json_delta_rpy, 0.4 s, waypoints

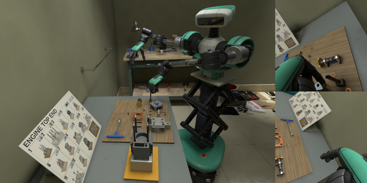R 508 -245 321, 0 1 -100, 98 17 1, 96, tips 15 -13 123, 23 104 125, 6 106 125, -10 40 66, -22 39 59. L 463 -99 112, -1 1 -100, -99 15 1, 0, tips 15 -36 124, 16 -58 126, 7 -44 69, -10 -41 61, -22 -40 55. Base. Camera 1035 806 646, -39 -81 -44, -89 45 -4

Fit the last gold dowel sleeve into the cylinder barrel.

{"right": {"position": {"x": -0.3, "y": 0.1, "z": 0.3}, "thumb": {"thumb_x": 0.1, "thumb_y": 0.4, "thumb_z": 0.2}, "index": {"index_x": 0.0, "index_y": 1.4, "index_z": -0.2}, "ring": {"ring_x": -0.1, "ring_y": 0.1, "ring_z": 0.0}, "little": {"little_x": 0.8, "little_y": -0.2, "little_z": -0.7}}, "left": {"position": {"x": 50.2, "y": 12.2, "z": 46.0}, "rotation": {"roll": 0.0, "pitch": 0.1, "yaw": 0.0}, "thumb": {"thumb_x": 2.0, "thumb_y": -5.0, "thumb_z": -1.0}, "index": {"index_x": 0.9, "index_y": 6.0, "index_z": -1.7}, "middle": {"middle_x": 0.0, "middle_y": 0.1, "middle_z": -0.2}, "ring": {"ring_x": 0.0, "ring_y": -0.1, "ring_z": -0.1}, "little": {"little_x": 0.2, "little_y": 0.0, "little_z": -0.1}}}
